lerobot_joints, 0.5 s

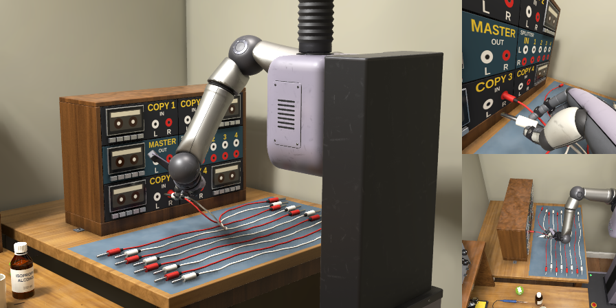R joints 106 -5 32 97 66 82 25, 530 -65 897, 67 -5 -74, 11 -98 16, 2, tips 12 28 104, 17 48 105, 6 38 53, -8 35 48. Torso joints 820. Base. Camera -802 1023 1334, 71 -68 -19, -69 -72 0
{"j1.pos": 106.3, "j2.pos": -5.3, "j3.pos": 32.1, "j4.pos": 97.1, "j5.pos": 65.9, "j6.pos": 82.1, "j7.pos": 24.5, "grip.pos": 2, "thumb_x.pos": 12.4, "thumb_y.pos": 28.5, "thumb_z.pos": 103.9, "index_x.pos": 16.7, "index_y.pos": 48.5, "index_z.pos": 105.5, "middle_x.pos": 5.7, "middle_y.pos": 37.6, "middle_z.pos": 53.1, "ring_x.pos": -8.4, "ring_y.pos": 35.0, "ring_z.pos": 47.8, "t1.pos": 820.3, "forward.pos": 0.0, "left.pos": 0.0, "turn_left.pos": 0.0}

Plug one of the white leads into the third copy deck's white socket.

{"j1.pos": 102.3, "j2.pos": -5.1, "j3.pos": 27.5, "j4.pos": 88.3, "j5.pos": 60.5, "j6.pos": 75.2, "j7.pos": 17.4, "grip.pos": 0, "thumb_x.pos": 15.7, "thumb_y.pos": 41.2, "thumb_z.pos": 99.9, "index_x.pos": 15.3, "index_y.pos": 35.5, "index_z.pos": 100.2, "middle_x.pos": 5.7, "middle_y.pos": 37.6, "middle_z.pos": 53.1, "ring_x.pos": -8.4, "ring_y.pos": 36.0, "ring_z.pos": 46.8, "t1.pos": 820.3, "forward.pos": 0.0, "left.pos": 0.0, "turn_left.pos": 0.0}
